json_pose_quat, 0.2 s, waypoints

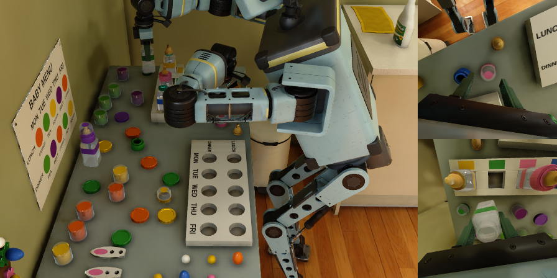R 646 -149 143, 0 -1 -100, -38 92 -1, 47. L 321 41 69, 0 0 -100, 43 90 0, 57. Base. Camera 92 1408 1050, 15 -76 -63, -98 -20 0
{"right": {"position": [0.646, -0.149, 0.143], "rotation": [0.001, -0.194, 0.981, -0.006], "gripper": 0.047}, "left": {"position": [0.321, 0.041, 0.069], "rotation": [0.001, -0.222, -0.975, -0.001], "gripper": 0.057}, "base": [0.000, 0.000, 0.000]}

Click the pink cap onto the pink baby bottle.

{"right": {"position": [0.605, -0.143, 0.143], "rotation": [-0.003, -0.146, 0.989, -0.006], "gripper": 0.036}}
